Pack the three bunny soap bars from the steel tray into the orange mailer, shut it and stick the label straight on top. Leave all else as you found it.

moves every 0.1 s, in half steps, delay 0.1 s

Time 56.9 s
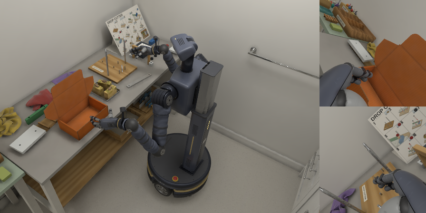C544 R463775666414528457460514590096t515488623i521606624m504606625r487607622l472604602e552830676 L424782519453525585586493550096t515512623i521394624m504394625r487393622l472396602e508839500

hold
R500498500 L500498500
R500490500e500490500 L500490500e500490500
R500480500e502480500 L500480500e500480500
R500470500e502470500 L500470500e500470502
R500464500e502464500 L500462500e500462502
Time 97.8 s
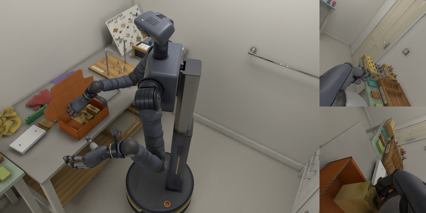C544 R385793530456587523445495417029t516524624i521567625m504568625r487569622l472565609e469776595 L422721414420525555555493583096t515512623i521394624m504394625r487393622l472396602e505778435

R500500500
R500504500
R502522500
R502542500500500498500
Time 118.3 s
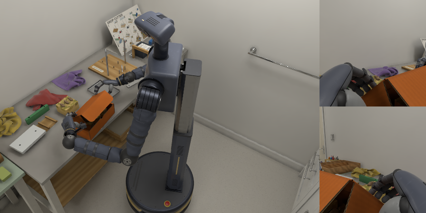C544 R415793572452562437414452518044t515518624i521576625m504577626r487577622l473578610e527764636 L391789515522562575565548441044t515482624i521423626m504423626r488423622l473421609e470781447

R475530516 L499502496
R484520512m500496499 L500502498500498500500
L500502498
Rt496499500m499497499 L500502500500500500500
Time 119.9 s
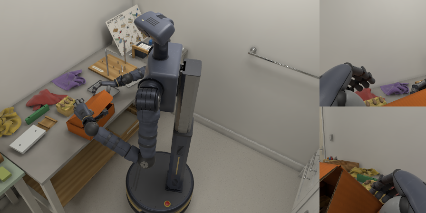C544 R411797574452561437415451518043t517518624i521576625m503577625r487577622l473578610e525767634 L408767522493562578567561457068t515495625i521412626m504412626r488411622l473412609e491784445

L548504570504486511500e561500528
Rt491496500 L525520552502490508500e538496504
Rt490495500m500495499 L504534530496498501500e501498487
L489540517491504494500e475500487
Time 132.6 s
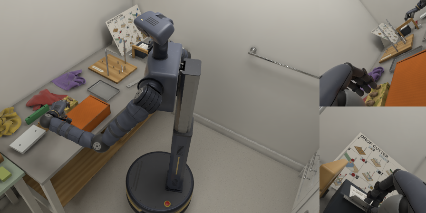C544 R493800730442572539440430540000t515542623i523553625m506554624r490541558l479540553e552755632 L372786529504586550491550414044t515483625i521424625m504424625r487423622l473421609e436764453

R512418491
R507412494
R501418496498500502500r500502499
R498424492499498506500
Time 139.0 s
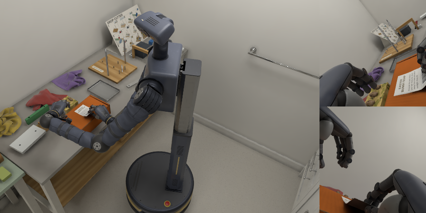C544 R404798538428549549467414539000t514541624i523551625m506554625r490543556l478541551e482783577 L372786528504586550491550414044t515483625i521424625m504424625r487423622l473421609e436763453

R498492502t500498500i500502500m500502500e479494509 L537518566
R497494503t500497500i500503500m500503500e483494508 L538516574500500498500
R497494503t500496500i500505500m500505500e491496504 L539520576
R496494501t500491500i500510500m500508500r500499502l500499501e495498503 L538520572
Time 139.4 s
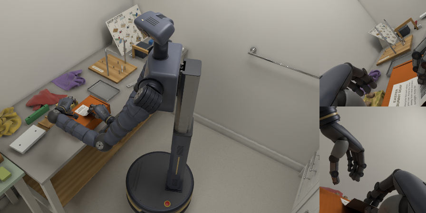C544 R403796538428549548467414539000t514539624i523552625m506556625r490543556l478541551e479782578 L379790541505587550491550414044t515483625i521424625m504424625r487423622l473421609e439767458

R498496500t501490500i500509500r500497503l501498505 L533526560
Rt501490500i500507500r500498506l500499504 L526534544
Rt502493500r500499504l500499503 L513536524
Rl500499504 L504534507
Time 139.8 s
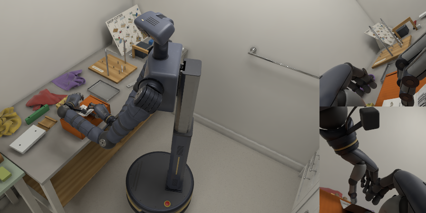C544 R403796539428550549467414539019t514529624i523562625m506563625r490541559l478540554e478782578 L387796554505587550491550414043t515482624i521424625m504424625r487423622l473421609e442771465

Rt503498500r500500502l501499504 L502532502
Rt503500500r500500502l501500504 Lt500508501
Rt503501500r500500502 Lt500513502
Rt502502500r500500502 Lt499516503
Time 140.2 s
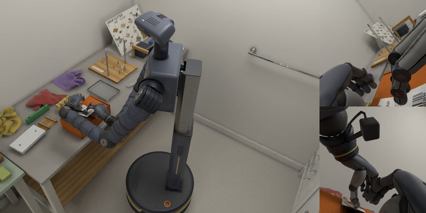C544 R403796538428549549467414539023t515526624i523564625m506564625r490541563l479539559e478782578 L387798555505587550491550414033t516472622i521424625m504424625r487423622l473421609e443771466

Rr500500502 Lt499519503
Rt500502500r500500502 Lt499521503
R498500500t500502500 Lt499523502
Lt499525502
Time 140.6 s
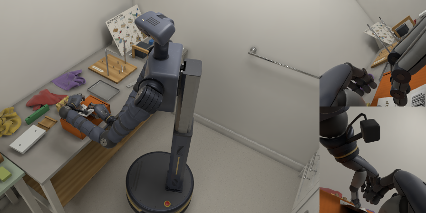C544 R403795538428549549467414539021t516527624i523564625m506564625r490541565l479539560e478782578 L387798555505586550491550414033t516472623i521424625m504424625r487423622l473421609e443771466

Rt499502501 Lt499527502
R500502500 Lt499528502
R502502500 Lt499530501
Rt498501500 Lt499531501
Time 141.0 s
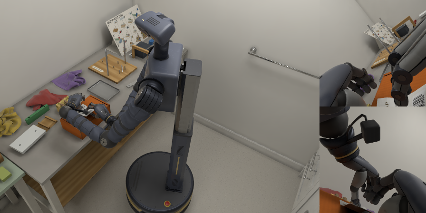C544 R404795538428549548467414539019t517529625i523564625m506564625r490541566l479539560e479782578 L387797556505586550491551414035t515474623i521424625m504424625r487423622l473421609e443771466

R500500498 Lt499532500
R500500498 Lt499533499
R501502496t499500499 Lt499533499
R501502496 Lt498534498
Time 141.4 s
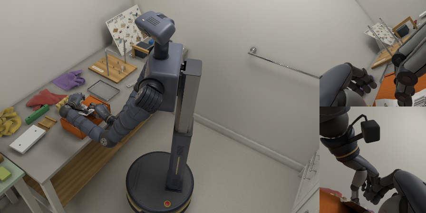C544 R404795538428549549467414539019t515530625i523564625m506564625r490541566l479539560e479782578 L387797556505586551491551414038t516477624i521424625m504424625r487423622l473421609e443771466

R501502496
R501502496t501500500 Lt499533498
R501502496 Lt499531498
R501502496 Lt500530498
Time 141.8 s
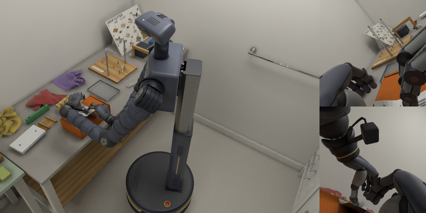C544 R405795537428549548467414539019t515530624i523564625m506564625r490541566l479539560e479782578 L387797557505586551491551414040t515479624i521424625m504424625r487423622l473421609e443771466

R501502496 Lt500528499
R502500498 Lt500526499
R502500498 Lt501524500
Lt501522500
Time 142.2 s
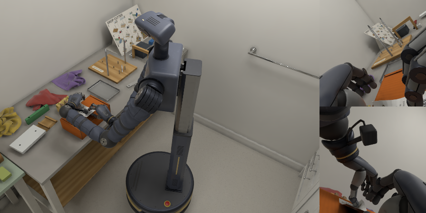C544 R406795537428550548467414539018t515530624i523564625m506564625r490541566l479539560e480782577 L387797556505586551491551414040t516479623i521424625m504424625r487423622l473421609e443771466

Lt501521500
Lt501520500
Lt501519500
Lt501518501
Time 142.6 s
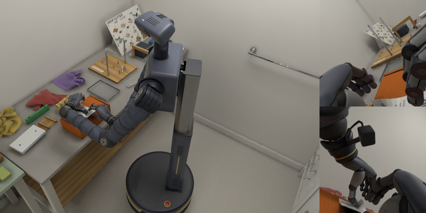C544 R407795537428550548467414539018t515530624i523564625m506564625r490541566l479539560e480782577 L387798556505586550491551414038t516477621i521424625m504424625r487423622l473421609e443771466

R496502501 Lt501517501
hold
R496502501
hold
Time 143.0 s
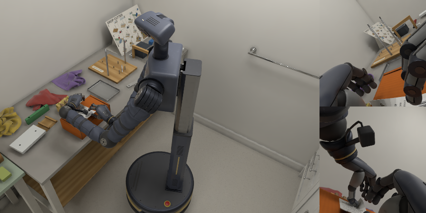C544 R406795537428550548467414539019t515530624i523564625m506564625r490541566l479539560e480782577 L387798556505586550491550414037t516476620i521424625m504424625r487423622l473421609e443772466

hold
R496502501t499500500 Lt501517502
hold
hold
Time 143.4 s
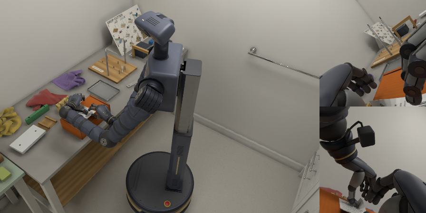C544 R406795536428550548467414539019t515530624i523564625m506564625r490541566l479539560e480782577 L387798556505586550491550414038t516477620i521424625m504424625r487423622l473421609e443771466

hold
hold
hold
Rt500501500
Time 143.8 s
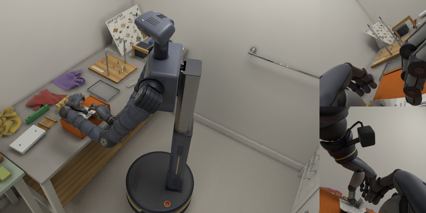C544 R406795536428550548467414539020t515529624i523564625m506564625r490541566l479539560e480782577 L387798556505586550491550414038t516477620i521424625m504424625r487423622l473421609e443771466

hold
hold
Rt500502500
hold
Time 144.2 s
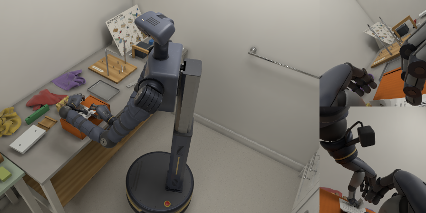C544 R406795536428550548467414539020t515529625i523564625m506564625r490541566l479539560e480782577 L387798556505586550491550414038t516477620i521424625m504424625r487423622l473421609e443771466

hold
hold
hold
Rt500502499
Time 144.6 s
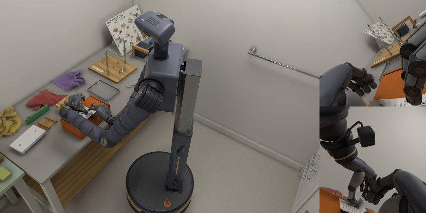C544 R406795536428550548467414539019t515529625i523564625m506564625r490541566l479539560e480782577 L387798556505586550491550414038t516477620i521424625m504424625r487423622l473421609e443771466

hold
hold
hold
hold
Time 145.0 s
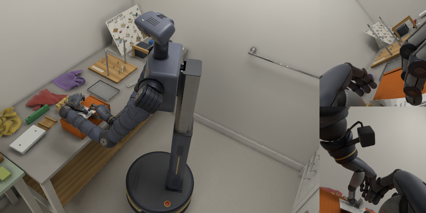C544 R406795536428550548467414539018t515531624i523564625m506564625r490541566l479539560e480782577 L387798556505586550491550414038t516477620i521424625m504424625r487423622l473421609e443771466

Rt499500500
hold
hold
hold
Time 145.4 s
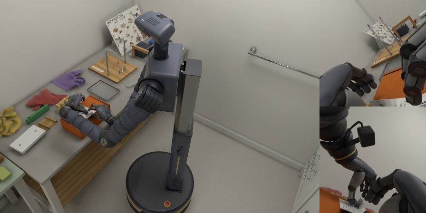C544 R406795536428550548467414539018t515531624i523564625m506564625r490541566l479539560e480782577 L387798556505586550491550414038t516477620i521424625m504424625r487423622l473421609e443771466

Rt499500500
hold
hold
hold
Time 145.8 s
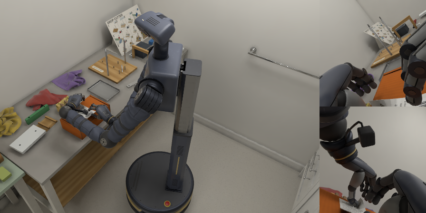C544 R406795536428550548467414539019t515530624i523564625m506564625r490541566l479539560e480782577 L387798556505586550491550414038t516477620i521424625m504424625r487423622l473421609e443771466

Rt499500501
hold
hold
Rt500501500
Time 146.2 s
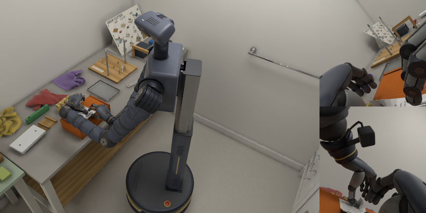C544 R406795536428550548467414539020t515529625i523564625m506564625r490541566l479539560e480782577 L387798556505586550491550414038t516477620i521424625m504424625r487423622l473421609e443771466

Rt500502499
hold
hold
Rt500502499
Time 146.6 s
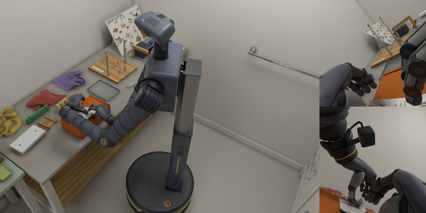C544 R406795536428550548467414539020t515529625i523564625m506564625r490541566l479539560e480782577 L387798556505586550491550414038t516477620i521424625m504424625r487423622l473421609e443771466

hold
hold
Rt500501500
hold
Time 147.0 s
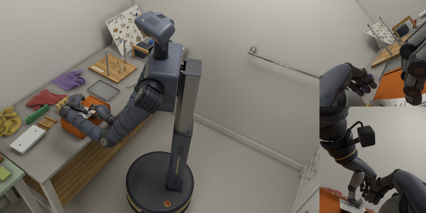C544 R406795536428550548467414539018t515530624i523564625m506564625r490541566l479539560e480782577 L387798556505586550491550414038t516477620i521424625m504424625r487423622l473421609e443771466

hold
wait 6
Rt499500500
Rt499500501
hold
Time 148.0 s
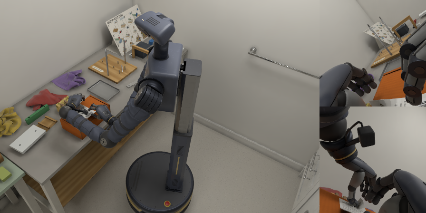C544 R406795536428550548467414539018t515530624i523564625m506564625r490541566l479539560e480782577 L387798556505586550491550414038t516477620i521424625m504424625r487423622l473421609e443771466

hold
R516502490
R536500478t500502499
R548494475
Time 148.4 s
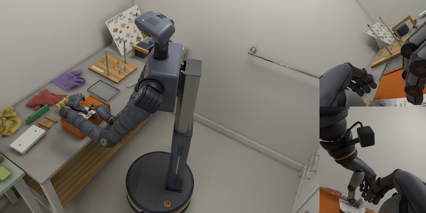C544 R408796536428550548467414539019t514529625i523564625m506564625r490541566l479539560e481782577 L387798556505586550491550414038t517477620i521424625m504424625r487423622l473421609e443771466

R548486488 L503514495
R543466521t500499500 L505496493
R536448556e547516555 L510476490
R534436571e576518557 L529478475
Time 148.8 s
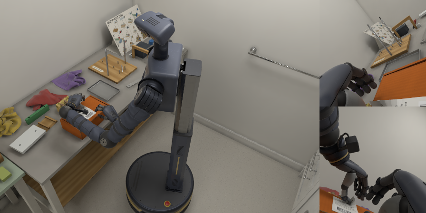C544 R418792534428550548467414539018t515530624i523564625m506564625r490541566l479539560e485784578 L387797556505586550491550414041t516480621i521424625m504424625r487423622l473421609e443772466

R536432572e588514549 L550490467t502505500
R536432572e591508542 L543520472t502499500
R534434571e578502540 L520542488t501496501
R526444564e547498539 L502538498t500496501
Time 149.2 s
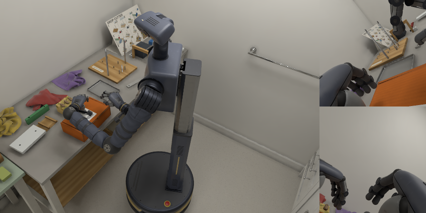C544 R426778549428550548466414539019t514530624i523564625m506564625r490541566l479539560e503787589 L395796550505587550491550414051t517490621i521424625m504424625r487423622l473421609e449775458

R515460552e535496529 Lt500500502
R504478530e523498513 L499524506t499504502
R500492510 Lt498507503
Lt497510503
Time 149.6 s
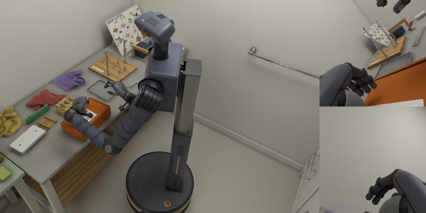C544 R430768559428550548466414539019t514530624i523564625m506564625r490541566l479539560e512786595 L395798549505587550491550414036t518475620i521424625m504424625r487423622l473421609e449775458

R498502500 Lt497512504
Lt496515504
Lt496516504
R497502503 Lt496518504
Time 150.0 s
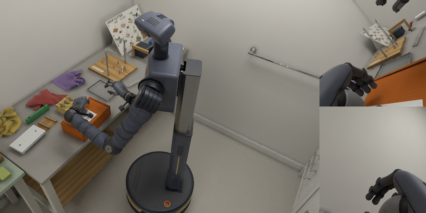C544 R431768559428549549467414539019t514530624i523564625m506564625r490541566l479539560e512786595 L395798549505587550491550414034t517473621i521424625m504424625r487423622l473421609e449775458

Lt496519504
Lt496520503
R497502503 Lt496521503
L498524502t495523502
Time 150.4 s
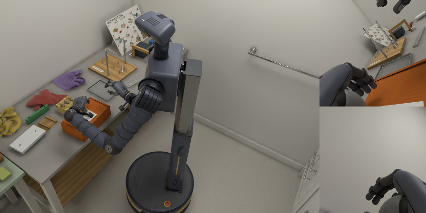C544 R431768559428549549467414539019t514530624i523564625m506564625r490541566l479539560e512786595 L395798550505586550491550414035t517474622i521424625m504424625r487423622l473421609e449775458

Lt495524502
L498516502500498500500t495525501
L497500503500492500500t495526501
L492490502500490500500t496526501
L489484498500494500500t496523500
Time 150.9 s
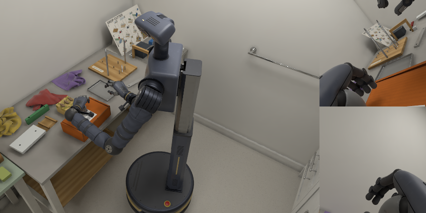C544 R431768560428549549467414539019t514530624i523564625m506564625r490541566l479539560e512786595 L396796550504587550493550414041t516480624i521424625m504424625r487423622l473421609e450775458

L482488504
L468498513t499507499
L467516517t499500500
R498502502 L480538512t500495500
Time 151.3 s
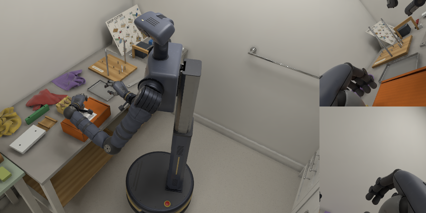C544 R431768559428549549467414539019t514530624i523564625m506564625r490541566l479539560e512787595 L392794552503587550496550413061t513500624i521424625m504424625r487423622l473421609e448774459

L493550506t498492500
L499548504t497492500
L498534509t497497501
L499512513t497502501
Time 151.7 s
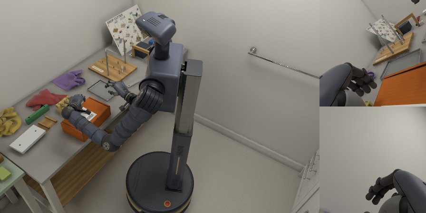C544 R431768559428549548467414539019t514530624i523564625m506564625r490541566l479539560e512786595 L389796552502587549496549413045t516483624i521424625m504424625r487423622l473421609e446773462

L506494507t497507502
L515484495t497507501
L528482476
L545488460t501500500
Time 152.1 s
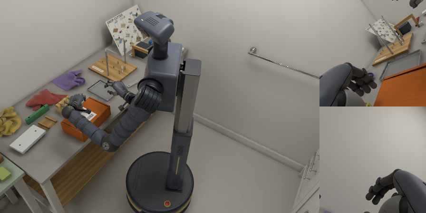C544 R430768560428550548467414539019t514530624i523564625m506564625r490541566l479539560e512787595 L390795553503587549496549413046t513485625i521424625m504424625r487423622l473421609e447774461

L555498451t502497500
L557504451
L545518462t501497499
L524538478
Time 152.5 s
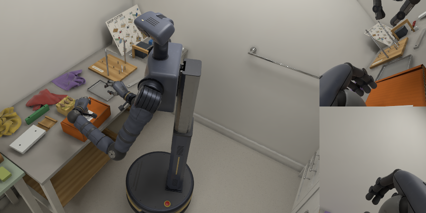C544 R430768560428550548467414539019t514530624i523564625m506564625r490541566l479539560e512786595 L401794543502587550496550413045t515484625i521424625m504424625r487423622l473421609e456777450

L509540492
L504528499
L503514503t500508502
L501496506t501512503
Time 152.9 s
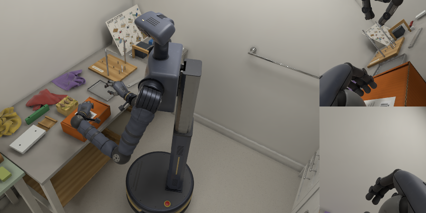C544 R431768559428549548467414539019t514530624i523564625m506564625r490541566l479539560e512786595 L404798539502586550496550414035t514474622i521424625m504424625r487423622l473421609e460777447

L501476506t501513503
L502454500t502513502
L492444481t500504500
L474448456t500498499
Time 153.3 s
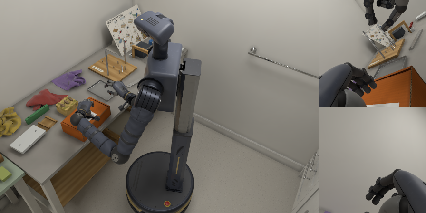C544 R430768560428550548467414539019t514530624i523564625m506564625r490541566l479539560e512787595 L404793540502587550496550413047t515486625i521424625m504424625r487423622l473421609e459777446

L459454441t500495499
L451460435
L451462433
L453462432
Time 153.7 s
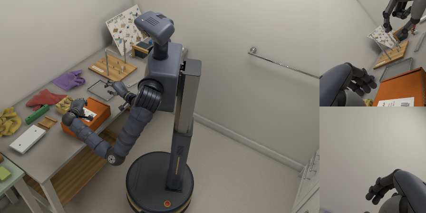C544 R430768560428550548467414539019t514530624i523564625m506564625r490541566l479539560e512786595 L396783528502587550495550414045t516483624i521424625m504424625r487423622l473421609e454772440

L456466440
L463472453
L477482468
L491492486
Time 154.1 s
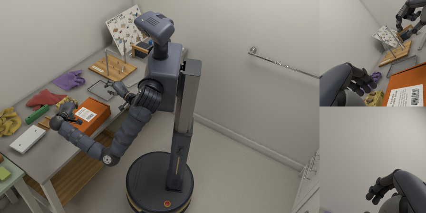C544 R430768560428550548467414539019t514530624i523564625m506564625r490541566l479539560e512786595 L387775515502586550496550414044t516483624i521424625m504424625r487423622l473421609e448766436

hold
hold
hold
hold
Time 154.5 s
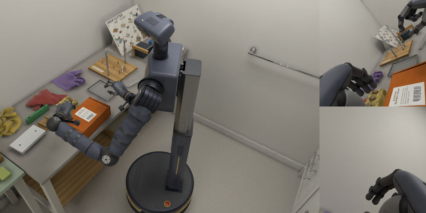C544 R430768560428550548467414539019t514530624i523564625m506564625r490541566l479539560e512786595 L386774514503587550496550414044t516483624i521424625m504424625r487423622l473421609e448766435

hold
hold
hold
hold
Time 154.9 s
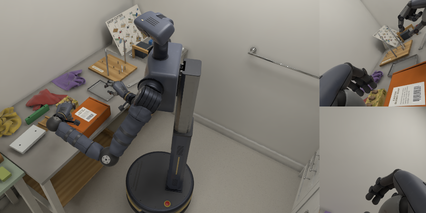C544 R430768560428550548467414539019t514530624i523564625m506564625r490541566l479539560e512786595 L386774514503587550496550414044t516483624i521424625m504424625r487423622l473421609e448766435

hold
hold
hold
hold
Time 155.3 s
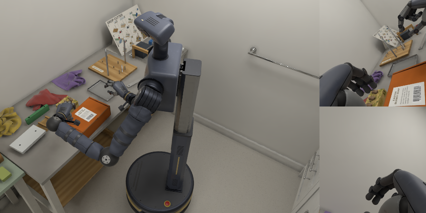C544 R430768560428550548467414539019t514530624i523564625m506564625r490541566l479539560e512786595 L386774514503587550496550414044t516483624i521424625m504424625r487423622l473421609e448766435

done
